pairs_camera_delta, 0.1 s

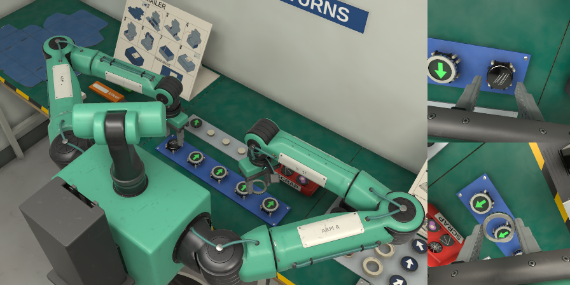R 128 123 1355, 2 67 75, -88 36 -30, 49. L -135 -18 1583, 1 67 75, -76 -48 44, 53. Base. Camera 1226, -2 -67 -74

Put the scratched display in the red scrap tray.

R: position x=+0 y=+0 z=+0 grip=-10 | L: position x=+0 y=+0 z=+0 | base forward=+0 left=+0 turn_left=+0.0
